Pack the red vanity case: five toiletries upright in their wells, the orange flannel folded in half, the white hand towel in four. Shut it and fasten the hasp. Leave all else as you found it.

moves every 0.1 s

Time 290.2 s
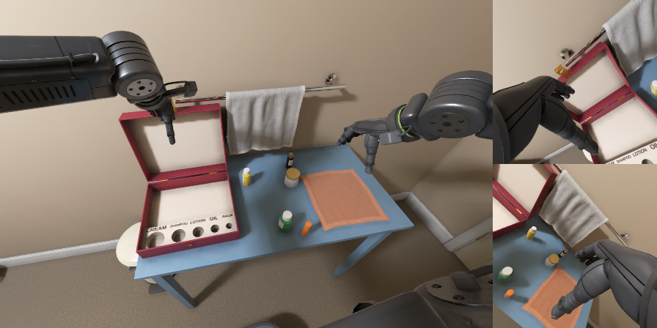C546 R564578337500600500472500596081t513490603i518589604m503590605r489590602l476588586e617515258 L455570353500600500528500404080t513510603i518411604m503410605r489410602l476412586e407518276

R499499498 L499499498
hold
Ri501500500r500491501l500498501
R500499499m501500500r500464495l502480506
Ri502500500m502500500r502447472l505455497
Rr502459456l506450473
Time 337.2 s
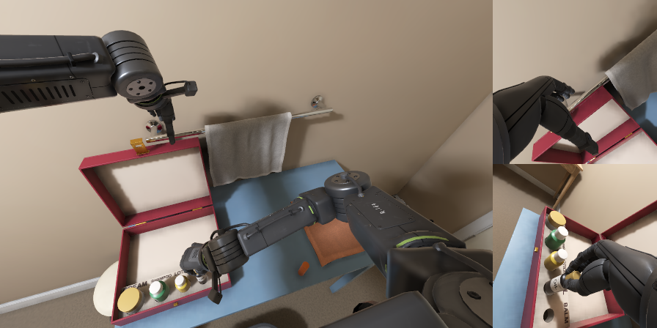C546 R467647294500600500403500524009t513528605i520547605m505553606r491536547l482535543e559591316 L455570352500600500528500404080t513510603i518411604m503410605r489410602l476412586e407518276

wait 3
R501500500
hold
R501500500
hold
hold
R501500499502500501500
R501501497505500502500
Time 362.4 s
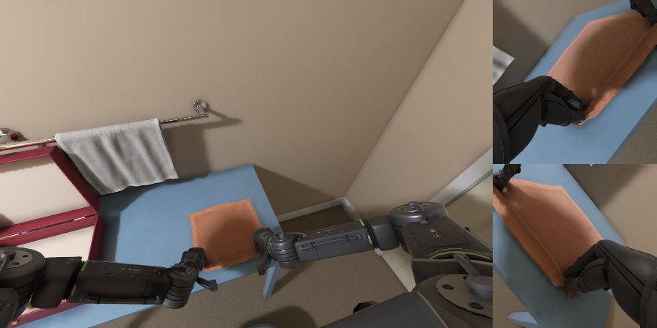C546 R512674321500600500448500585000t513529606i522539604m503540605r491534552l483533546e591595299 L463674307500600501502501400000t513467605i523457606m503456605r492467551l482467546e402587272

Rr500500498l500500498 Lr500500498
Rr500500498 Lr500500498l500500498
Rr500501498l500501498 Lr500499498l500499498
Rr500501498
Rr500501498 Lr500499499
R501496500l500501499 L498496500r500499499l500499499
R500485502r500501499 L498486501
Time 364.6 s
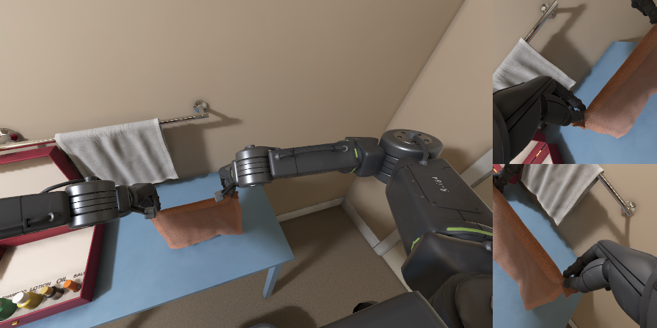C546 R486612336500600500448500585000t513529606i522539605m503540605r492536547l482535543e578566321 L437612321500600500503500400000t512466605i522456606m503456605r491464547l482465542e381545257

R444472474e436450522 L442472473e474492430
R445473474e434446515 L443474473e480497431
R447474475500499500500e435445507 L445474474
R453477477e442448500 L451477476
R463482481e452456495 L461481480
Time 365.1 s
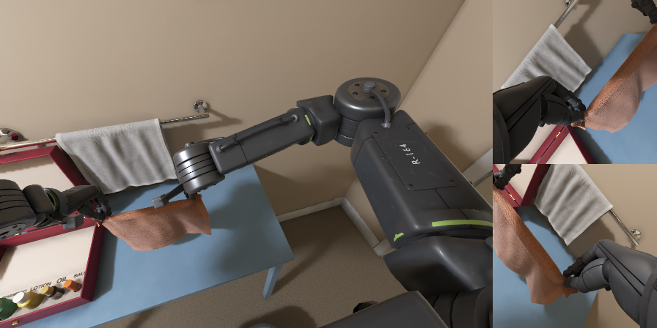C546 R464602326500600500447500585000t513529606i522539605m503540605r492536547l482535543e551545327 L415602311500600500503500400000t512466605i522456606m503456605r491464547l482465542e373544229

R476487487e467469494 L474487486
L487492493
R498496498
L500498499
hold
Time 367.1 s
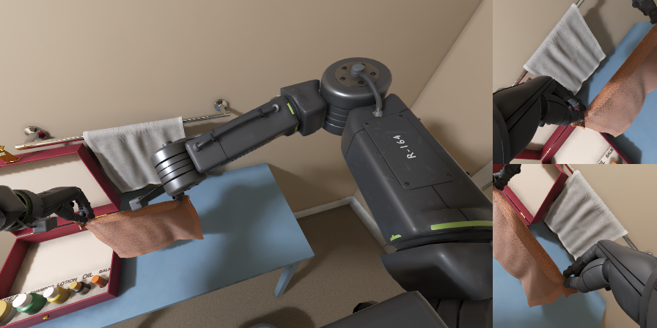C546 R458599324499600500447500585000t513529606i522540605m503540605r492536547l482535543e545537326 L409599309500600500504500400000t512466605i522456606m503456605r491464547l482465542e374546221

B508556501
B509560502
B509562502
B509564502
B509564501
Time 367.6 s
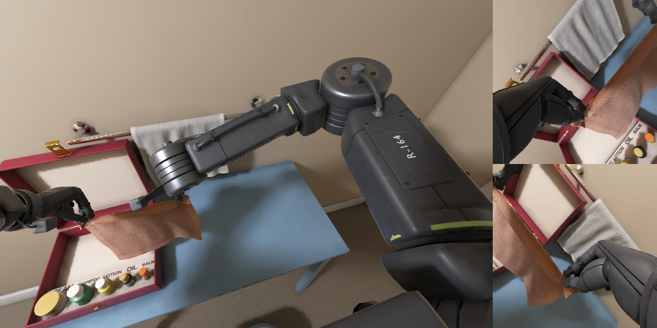C546 R459599324499600500447500585000t513529606i522540605m503540605r492536547l482535543e546537326 L409600309500600500504500400000t512466605i522456606m503456605r491464547l482465542e376546221

B509563501
B509561501
B508557502
B507552502
B506546501
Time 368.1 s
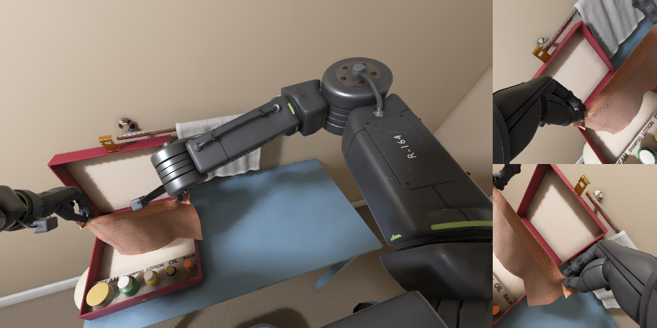C546 R459600324500600500447500585000t513529606i522540605m503540605r492536547l482535543e546537326 L410600309500600500504500400000t512466605i522456606m503456605r491464547l482465542e376546221

B506540501
B505533501
B504524501
B502516500
hold
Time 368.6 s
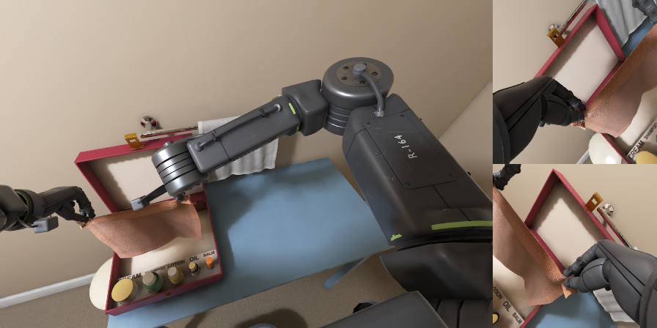C546 R460600324500600500447500585000t513529606i522540605m503540605r492536547l482535543e545537326 L410600309500600500504500400000t512466605i522456606m503456605r491464547l482465542e374545221

hold
hold
hold
R500500499500500499500
hold
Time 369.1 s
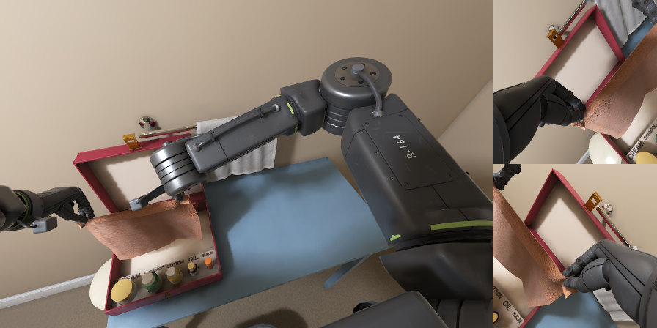C546 R459600324500600500447500585000t513529606i522540605m503540605r492536547l482535543e542537326 L409599309500600500504500400000t512466605i522456606m503456605r491464547l482465542e372546221

hold
R504499499
hold
hold
hold
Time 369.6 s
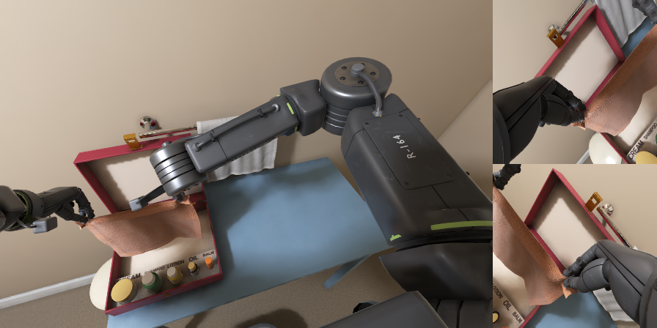C546 R459599324500600500447500585000t513529606i522540605m503540605r492536547l482535543e542537326 L410599309500600500504500400000t512466605i522456606m503456605r491464547l482465542e372546221

hold
R501499499500500500500 L501499499
hold
hold
hold
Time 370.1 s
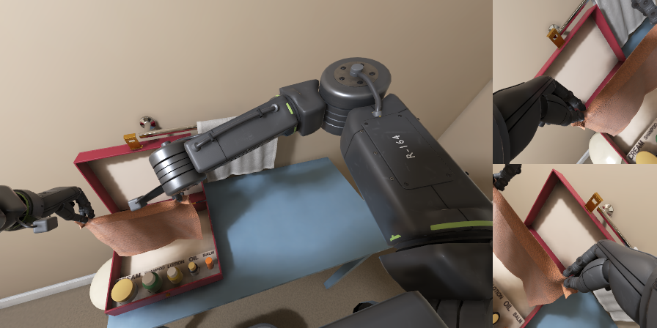C546 R458599324500600500447500585000t513529606i522540605m503540605r492536547l482535543e542537326 L410600309500600500504500400000t512466605i522456606m503456605r491464547l482465542e372546221

hold
hold
hold
hold
hold
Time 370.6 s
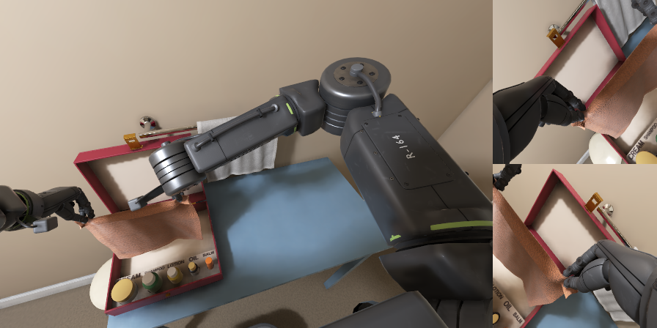C546 R458599324500600500447500585000t513529606i522540605m503540605r492536547l482535543e542537326 L410600309500600500504500400000t512466605i522456606m503456605r491464547l482465542e372546221

hold
R502510498e495499499 L501510497
R501522496e491500499 L500521495
R501534495e489507500 L499534493
R500540495501499500500e488517501 L498540494501500500500
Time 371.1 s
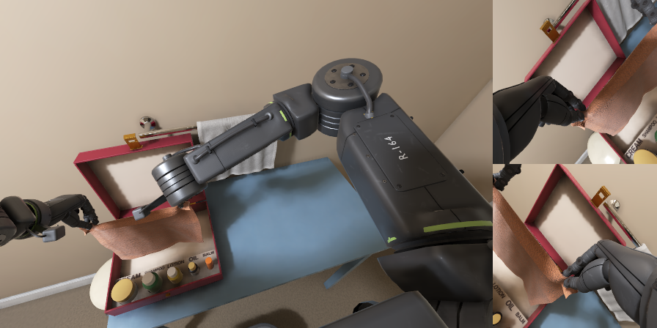C546 R458605323500600500447500585000t513529606i522540605m503540605r492536547l482535543e540537326 L409605308500600500504500400000t512466605i522456606m503456605r491464547l482465542e372547221

R500542499502499501500e490525502 L498542498503500500500
R499541504504499502500e494533503 L498540503504500500500e499513508
R498538511504500503500 L497537510505500501500
R497536518504500503500 L495535517505500501500
R495534524504500502500 L494534523505500501500
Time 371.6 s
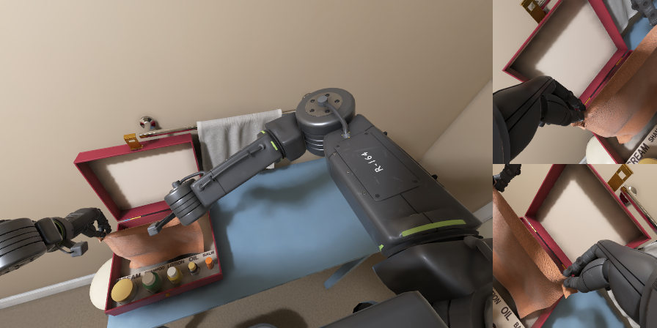C546 R456623327497600504447495584000t513529606i522540605m503540605r492536547l482535543e537549327 L407623312500600505504505400000t512466605i522456606m503456605r491464547l482465542e372552225

R494533528504500502500 L492533527504500500500
R493532529 L492532528503500500500
R493532530503500502500 L491531529503500500500
R493532530503500502500 L491531530503500501500
R493532530503500502500 L491531531504500501500
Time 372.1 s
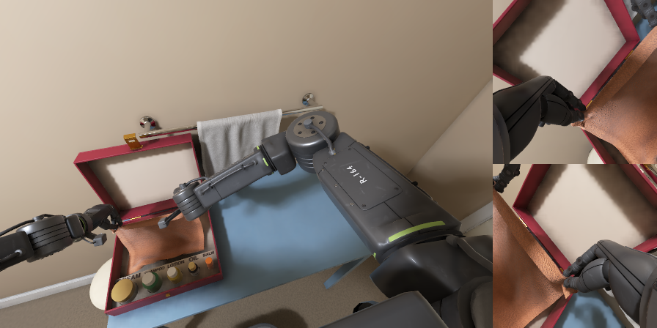C546 R452636338495600508447491584000t513529606i522540605m503540605r492536547l482535543e535560326 L404636323500600509504509400000t512466605i522456606m503456605r491464547l482465542e374557238

R493532530503500502500 L491532530
R493531530503500502500e492531492 L492531529504500500500
R494528527503500502500e495533491 L492527526
R496523522 L494522522503500500500
R498514514502500501500 L496514514
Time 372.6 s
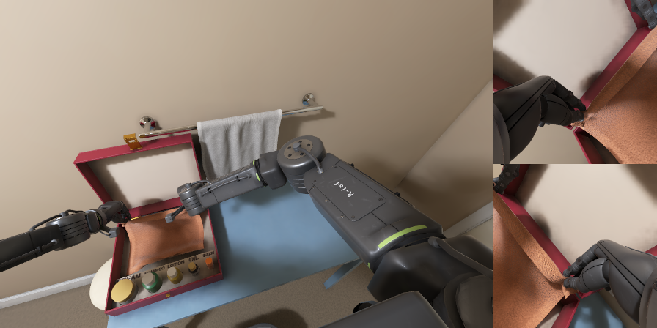C546 R449649350493599511447487584000t513529606i522540605m503540605r492536547l482535543e532572322 L400649335500599513504513401000t512466605i522456606m503456605r491464547l482465542e378565248

hold
hold
hold
hold
R502492501 L500491500
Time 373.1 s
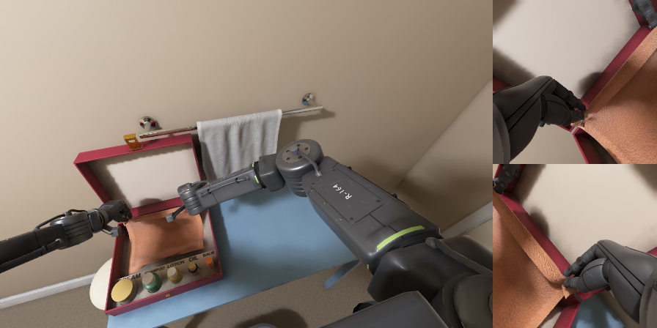C546 R448650352492599512447486584000t513529606i522540605m503540605r492536547l482535543e531574322 L400651337500599514504514401000t512466605i522456606m503456605r491464547l482465542e379567250

R501484502 L500483502e499487504
R500476503 L499476503e498482503
R500473504 L499473503e498480503
R500474503 L499474502e498482501
R500477503 L499476502e499485502
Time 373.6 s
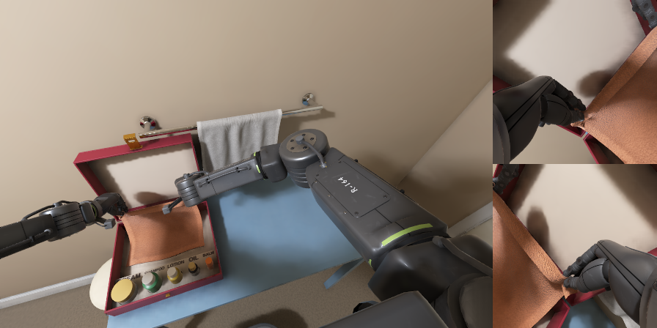C546 R448641353492599512447486584000t513529606i522540605m503540605r492536547l482535543e532569324 L399641338500599514504514401000t512466605i522456606m503456605r491464547l482465542e378560250

R501484501 L500483501e499489500
Le500493502
hold
R502499500
hold
hold
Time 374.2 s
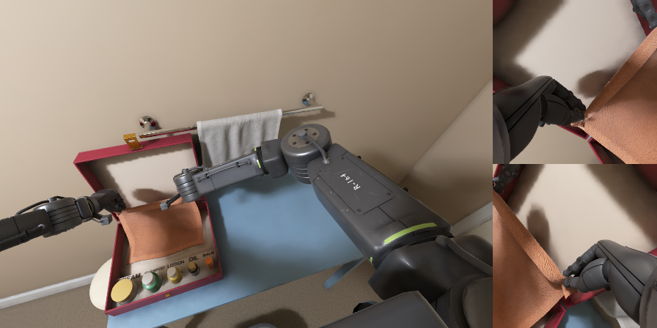C546 R448638353492599512447486584000t513529606i522540605m503540605r492536547l482535543e533566324 L399638338500599514504514401000t512466605i522456606m503456605r491464547l482465542e378557250

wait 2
R502510500 L501510500
R502522500 L501522500
R502534498 L502534498
R503538493499500499500e492524491 L502537494499500501500
R507533481498500499500e496518494 L505532482498500500500
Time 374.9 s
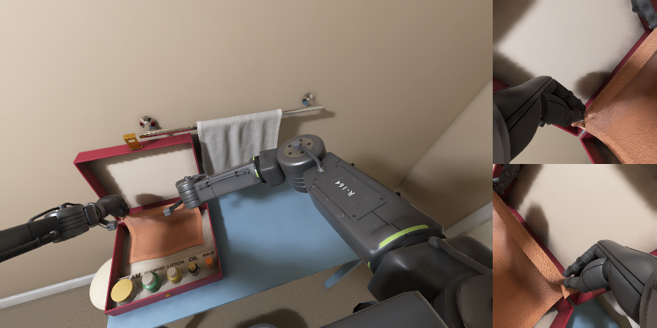C546 R448648353493599511447487584000t513529606i522540605m503540605r492536547l482535543e531572322 L399648338500599513504513401000t512466605i522456606m503456605r491464547l482465542e379563251

R511525470497500498500 L509525470496500500500
R513521464496500497500 L511521464495500500500
R513521465495500497500 L512521465494500500500
R511525469495500497500 L511524469495500500500
R509528474496500497500 L509527474495500500500
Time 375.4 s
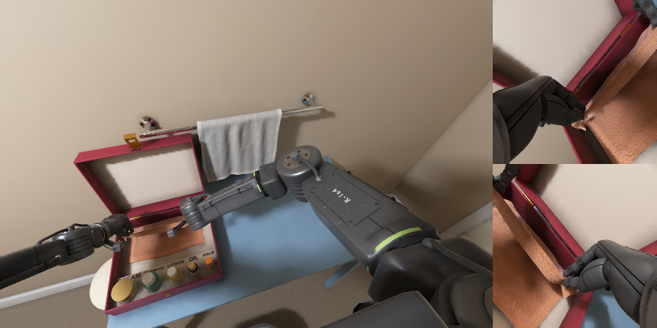C546 R452658340496600506447493584000t513529606i522540605m503540605r492536547l482535543e532578321 L403658326500600507504507400000t512466605i522456606m503456605r491464547l482465542e378569246

R508529477496500497500e496515492 L507528477495500500500e503512499
R507528480497500498500 L506528480496500500500e504512502
R507527482497500498500e499520490 L506526482496500500500
R507524485497499498500e503522490 L506524484
R505516489e503518492 L504516489498500500500
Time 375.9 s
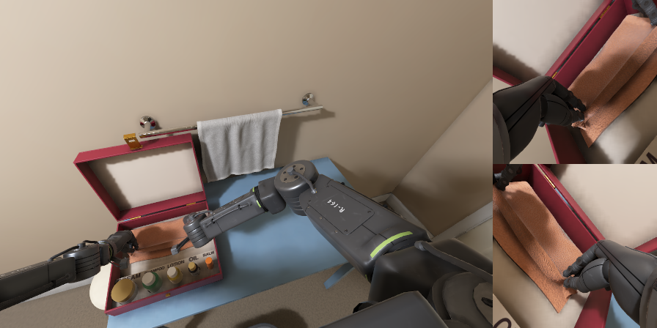C546 R454670332499600501447499585000t513529606i522540605m503540605r492536547l482535543e532586317 L405670317500600501504501400000t512466605i522456606m503456605r491464547l482465542e380574245

Re502510495
R503503498500500500500
R502501500
hold
hold
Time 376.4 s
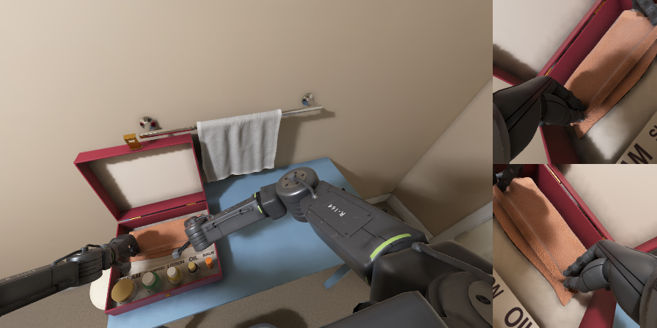C546 R454672331500600500446500584000t513529606i522540605m503540605r492536547l482535543e532589316 L405672316500600500504500400000t513466605i521456606m503456605r491464547l482465542e380575246

hold
Rt502526489i494490495m501491494 Lt502477490
Rt501516494i497498499m501498497r500500501l500500501 L500500499t501487494i497505497m501503497r500500501l501501502
R501499500t500499498i499512501m502512500r500499503l501498505 Lt500505499i499492500m502490500r500501503l501502504
Rt500488499i499519501m501516500r500498507l500499505 L500499499t500516499i499486500m502485500r500501505l501502505
Rt499485499i499517499m501519500l500499503 Lt499518500i500484500m502483501l500501505
R501497501i498515499l500500501 L502497500i499486499m501486501
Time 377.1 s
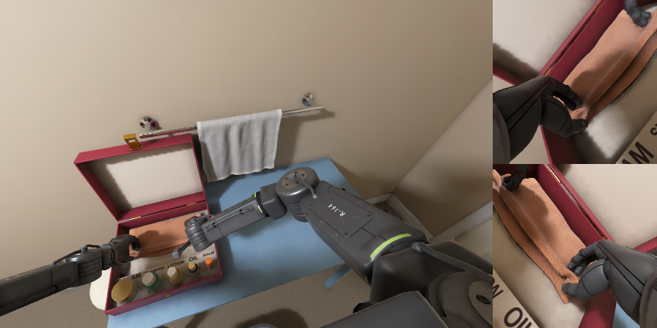C546 R455672331500600500446500584027t513519604i521559605m505559605r492534554l482534548e532588316 L405672316500600500504500400027t512481605i520441606m505440605r491465552l482467548e380575245

R501488501t500495500i499506499m500506500r500500502l500500501 L502488501t500505500i499490498m501490500r500500502l500500502
R501476503i499501500 L501476503
R501462505l500500501e506477513 L501462505i500501500m500501500r500500502
R503451507t500501500l501499502e509470516 L503451507i500504501m499504500
R510445509501501500500e516465518 L510445508501499500500m499504500
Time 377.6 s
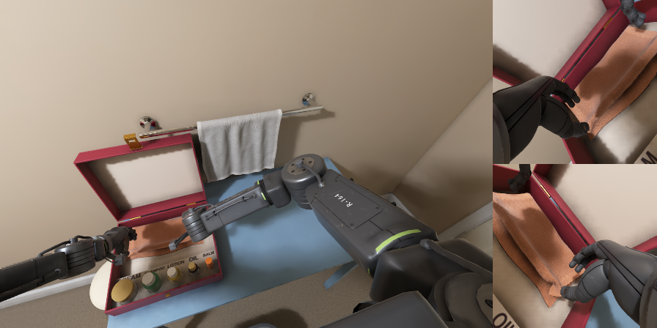C546 R455661332500600500446500584033t513517604i520562605m505562605r492534555l482533549e535582320 L405661317500600500504500400035t513484605i520436605m506436605r491465554l482467549e378569244

R518443511502501501500e525465517 L517442510
R529444513502502501500e535464516 L528444512502498500500m500501500r500501501
R538446514503502502500e543465513 L536446513503497501500
R545449515503503502500e548467509 L542449514504497501500
R548450515504503502500e551468505 L545450514505497501500
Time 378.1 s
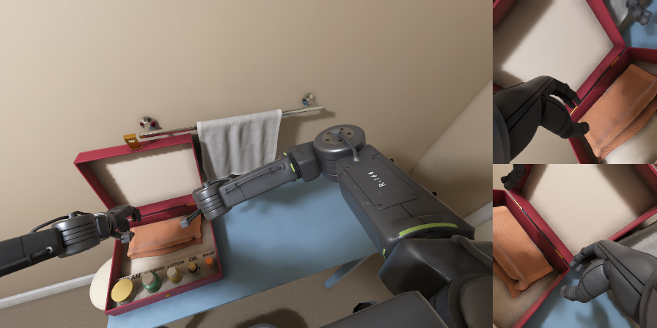C546 R468636338497600504449495586032t513517604i520562605m505562605r492534555l482533550e550568326 L418636323499600505508505400033t513484605i519438605m505438605r491466555l482467550e376559246

R549451516503503502500e552467501 L546451514505497500500
R549452516504503502500 L546452514504497500500
R549451516503503502500 L546451514504497500500
R549451516504504502500 L546451514504497501500e516482535
R548451517504504502500e535482490 L546451515505497501500e520480536
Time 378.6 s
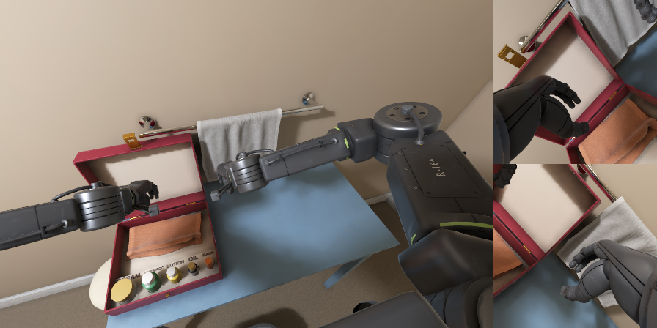C546 R488615346494599510453488588032t513517604i520562605m505562605r492534555l482533550e572554324 L437615330498599511512511401033t513484605i519438605m505438605r491466555l482467550e381553257

R548452518504504502500e550474480 L545452517505497501500e522479536
R547453522504503502500e548476477 L544453520506497500500e527479537
R546453526505503503500e545478474 L542454524506497500500e532472538
R543455530506504502500 L540455530507497501500e537462537
R541457535507504503500 L538457535507497502500e541456534
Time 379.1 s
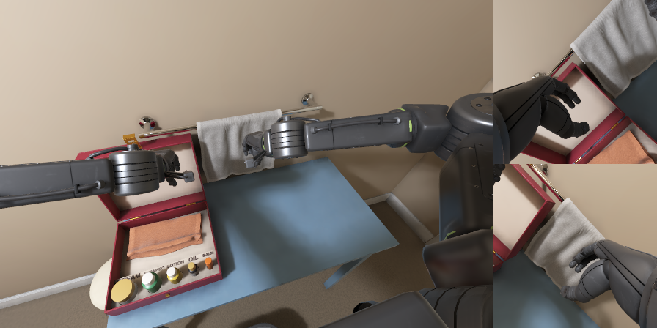C546 R506596356492598518459481589032t513517604i520562605m505562605r492534555l482533550e592545314 L454596340497598519516519403033t513484605i519438605m505438605r491466555l482467550e392543273

R538460540507505503500 L535459540508497502500e545455530
R535462544508505503500 L532461545509497501500e545464526
R532464547509505503500 L529464548510497501500e543477524
R529467549509505503500 L526466550510497502500e540489522
R523473551508504503500 L520473551509498502500e538498521
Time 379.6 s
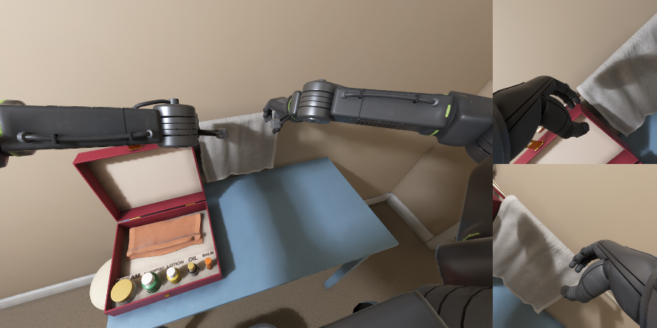C546 R520581376489595529466469589032t513517604i520562605m505562605r492534555l482533550e600542307 L467581360493595530520531407033t513484605i519438605m505438605r491466555l482467550e410529284

R516480551507504503500 L514480552507498501500e533509520
R508490550 L506490550506499501500
R500498546504502501500 L499499547
R495504539 L494505540503500500500
R492506531 L491507531
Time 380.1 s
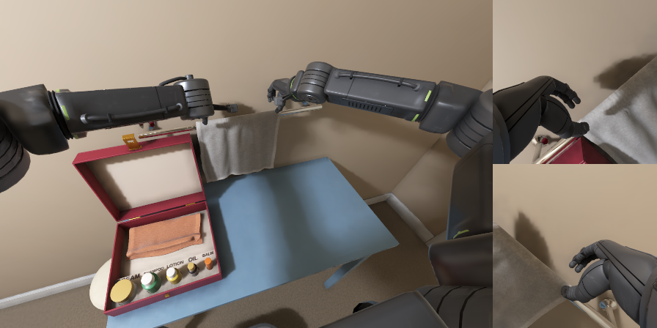C546 R523578396487593535469463588032t513517604i520562605m505562605r492534555l482533550e595542311 L470578380491593536521537409033t513483605i519438605m505438605r491466555l482467550e422533291

R494505518 L493505519
L495503508
R498500500
hold
hold
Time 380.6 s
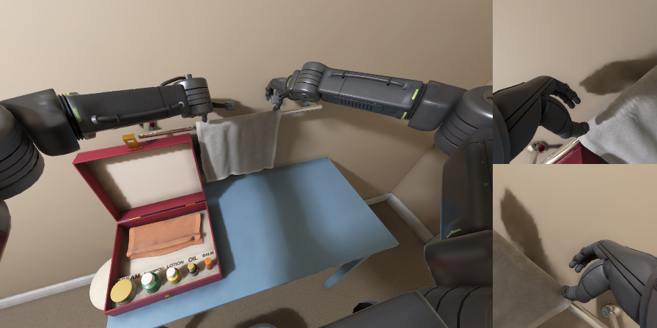C546 R522579400487593535469463588032t513517604i520562605m505562605r492534555l482533550e592542314 L468579384492593536521537410033t513484605i519438605m505438605r491466555l482467550e424536292

hold
hold
hold
R498499498 L498500498
hold
hold
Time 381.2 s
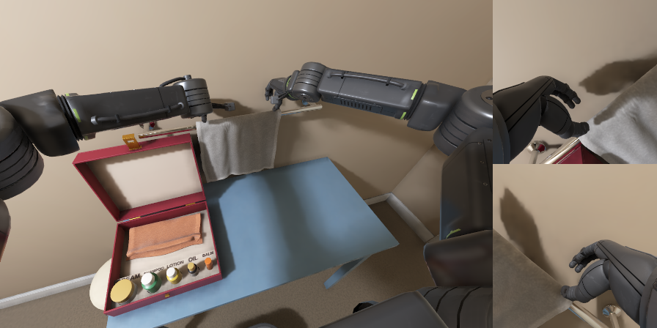C546 R522579400488593535469463588032t513517604i520562605m505562605r492534555l482533550e591542314 L468579384492593536521537410033t513484605i519438605m505438605r491466555l482467550e424536292

hold
hold
R499508498 L499508497
R499516497 L499516497
R499523497 L499523496500499500500e503509503
R499522497 L499522497e503510503
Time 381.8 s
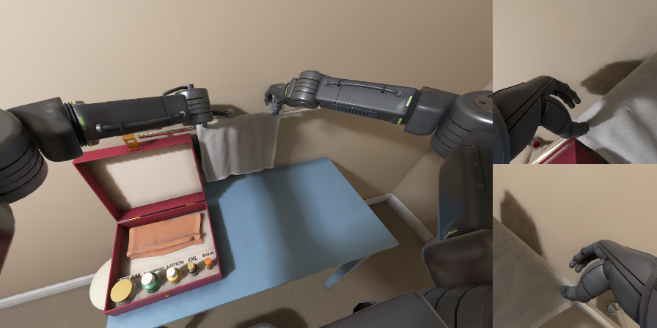C546 R522584400487593535469463588032t513517604i520562605m505562605r492534555l482533550e591544314 L468584384491593536521537410033t513484605i519438605m505438605r491466555l482467550e424538292

R499516497 L499515497
hold
L499502498
hold
hold
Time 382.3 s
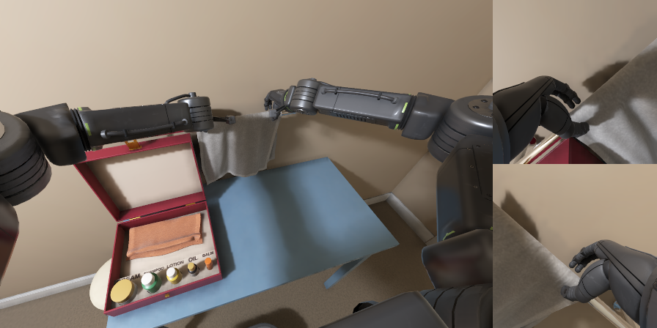C546 R522588399488593535469463588033t513517604i520562605m505562605r492534555l482533550e591546314 L468588383491593536522537410033t513484605i519438605m505438605r491466555l482467550e424540293

hold
hold
L500499498
R500498499 L500498498
hold
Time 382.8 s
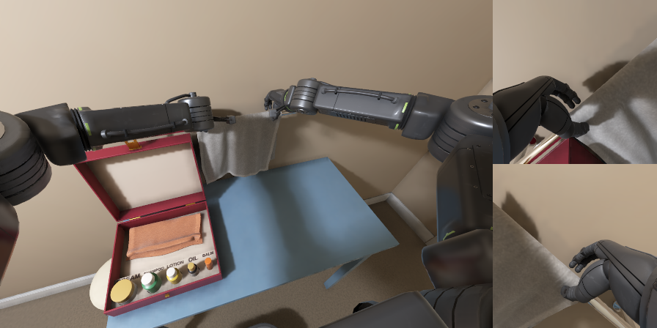C546 R522588399488593535469463588033t513517604i520562605m505562605r492534555l482533550e591546314 L468588383491593536522537410033t513484605i519438605m505438605r491466555l482467550e424540293

hold
hold
hold
Rt500505500i500496500m500496500 Lt500495500i500505500m500505500
hold
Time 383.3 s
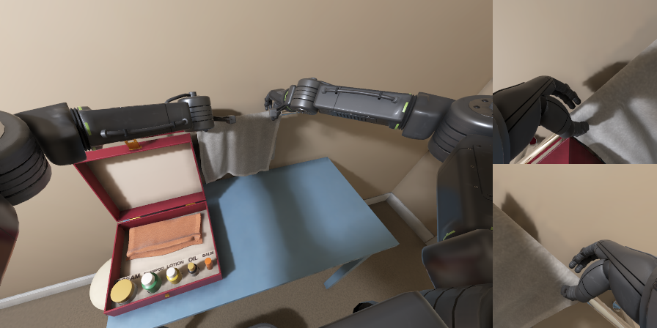C546 R522588399488593535469463588029t513518605i520560605m505560605r492534555l482533550e592546314 L468588383491593536522537410028t513481605i520441605m505441605r491466555l482467550e424539293

Ri500496500m500496500 Lt500495500i500505500m500505500
Rt500505500i500496500m500496500 Lt500495500i500505500m500505500
Rt500506499i500496500m500496500 Lt500495500i500505500m500505500
Rt500506499i500496500m500496500 Lt500494500i500505500m500505500
Rt500502499i500496500m500496500 Lt500493500i500506500m500505500
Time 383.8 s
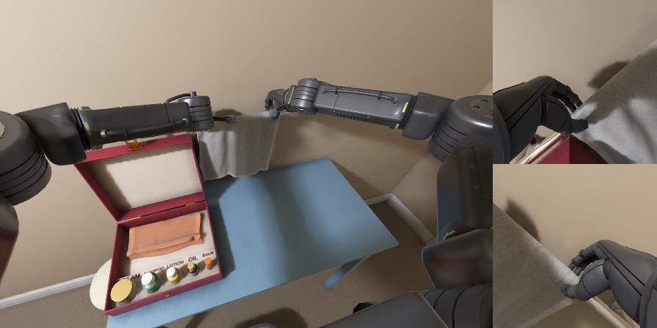C546 R522588399488593535469463588022t513519605i520554605m505554605r492534555l482533550e591546315 L468587383491593536522537410021t512479606i520446606m505446606r491466555l482467550e424540293

Ri500495500m500496500 Lt500497499i500507499m500506499
Ri500495500m500496500 Li500508499m500507499
Rt500501500i500494500m500495500 Li500504499m500507499
Ri500493499m500495500 Lt500491498i499505498m500503498
Ri500492499m500494500 Lt501483496i498508497m499506496r500500499l500500499
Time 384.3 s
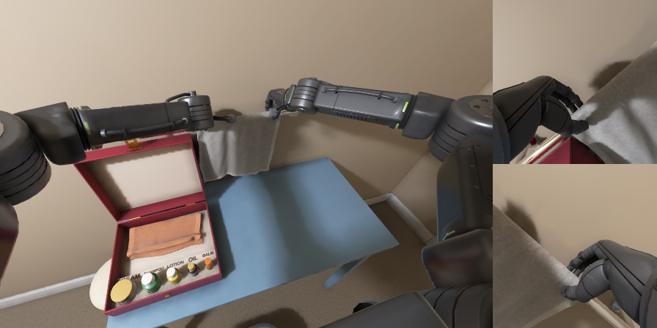C546 R522588399487593535469462588021t513517605i521551607m505551606r492534555l482533550e592546314 L468587383491593536522538410020t513480605i521448606m506448606r491466555l482467549e424539293

R499500498i500496499m500493499 Lt502477494i498511496m499509495r500500497l501500498
Rm500494499 Lt502476493i498512496m499510496
Rt500510499i498492498m500494497 Lr500500498l501499498
Rt501517496i497488496m499491495r500500498l500500498 Lr500500498l501500498
Rt502523494i497485495m499488493 Lr500500498l500500498
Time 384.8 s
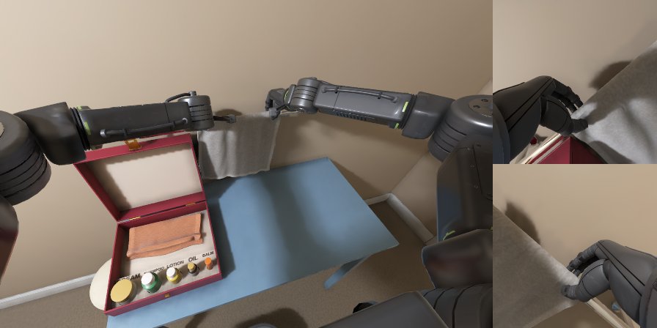C546 R522587400487593536469462587020t512518605i521550607m505550607r492534555l482533550e591546314 L468587383491593536522538410018t513479605i520448606m505448606r491466552l482467547e424539293

Rm499487494r500500497l501500498 Lr500500498l500500498
R499500498l501500498 Lr500500498l500500498
R499499498r500500498 L499499499r500499498
R499498498r500500498l500500498 L499498499r500499498l500499499
R499497498i496485495r500500498l500500498 L499497499l500499499
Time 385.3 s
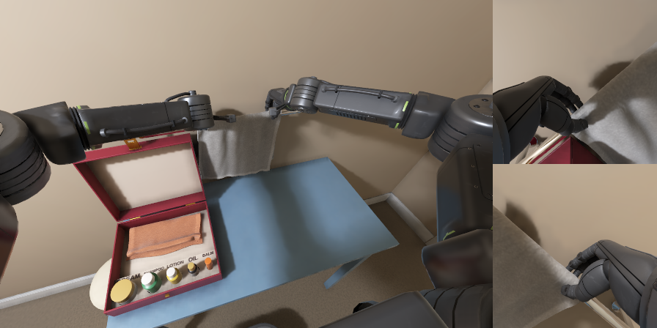C546 R522587400488593535470463588018t513518605i522549607m505549607r492534551l483533546e591546314 L468587383491593536522537410015t512478605i520450605m505450605r492466549l482466544e424539293

R499496498t502523494r500500498 L499496499r500499499
R499495498m500487494r500500498l500501498 L499498499r500499499l500499499
R499497499r500501498 L498499501
R499500502t501516495i498491497m500493497 L499499502m500504498r500499499
R499498502t501515495m499493497l500501499e499496500 L499496502i499507498
